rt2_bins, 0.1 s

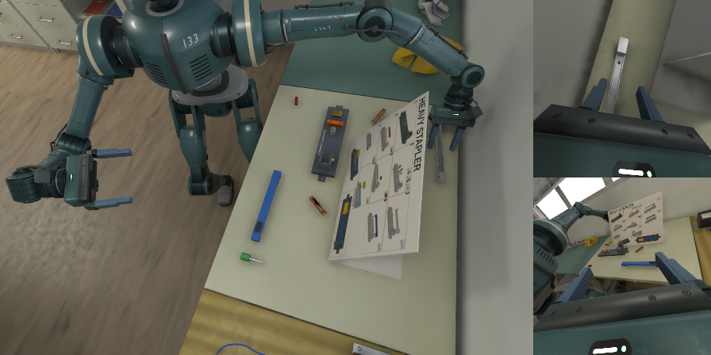R 460 -94 290, -14 97 -20, 98 11 -16, 110. L 306 758 54, 50 -13 -86, -24 -97 0, 52. Base. Camera 800 290 851, -48 -8 -88, 3 99 -11

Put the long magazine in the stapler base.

0 128 128 127 128 128 128 0 128 128 126 128 128 128 134 128 128 128
